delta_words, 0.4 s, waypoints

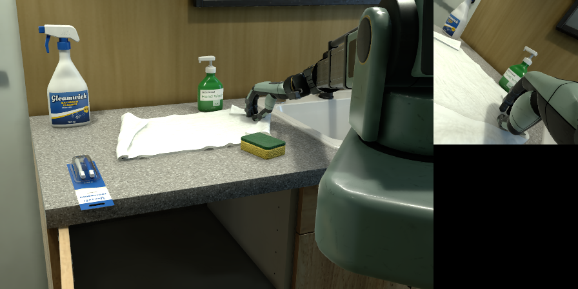R 112 400 1372, -35 90 27, -70 -44 56, 6, tips 17 39 122, 21 59 125, 4 61 124, -13 59 122. Camera 419, 1 34 94, 100 -2 0

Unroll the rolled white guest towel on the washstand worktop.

R down 1 away 1 tipaway 0 open 13t496488502i500502501m500501501r500504499
